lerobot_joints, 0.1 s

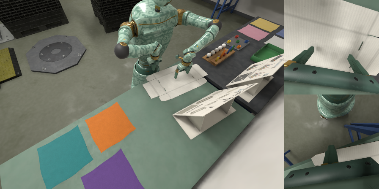R joints 117 33 -114 141 108 -84 131, 328 -119 35, -1 0 -100, 0 100 0, 0. L joints 114 19 -111 101 120 -85 104, 491 56 35, 1 0 -100, -1 100 0, 110. Torso joints 214. Base. Camera 1005 -571 818, -51 26 -82, 45 89 0
{"right_j1.pos": 116.6, "right_j2.pos": 32.6, "right_j3.pos": -113.8, "right_j4.pos": 140.6, "right_j5.pos": 108.2, "right_j6.pos": -84.1, "right_j7.pos": 131.0, "right_grip.pos": 0, "left_j1.pos": 113.8, "left_j2.pos": 19.2, "left_j3.pos": -110.8, "left_j4.pos": 100.7, "left_j5.pos": 120.4, "left_j6.pos": -84.7, "left_j7.pos": 103.8, "left_grip.pos": 100, "t1.pos": 213.6, "forward.pos": 0.0, "left.pos": 0.0, "turn_left.pos": 0.0}

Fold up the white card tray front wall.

{"right_j1.pos": 116.6, "right_j2.pos": 32.6, "right_j3.pos": -113.8, "right_j4.pos": 140.6, "right_j5.pos": 108.2, "right_j6.pos": -84.1, "right_j7.pos": 131.0, "right_grip.pos": 0, "left_j1.pos": 112.7, "left_j2.pos": 18.9, "left_j3.pos": -111.1, "left_j4.pos": 100.3, "left_j5.pos": 119.0, "left_j6.pos": -83.9, "left_j7.pos": 103.8, "left_grip.pos": 100, "t1.pos": 213.6, "forward.pos": 0.0, "left.pos": 0.1, "turn_left.pos": 0.0}
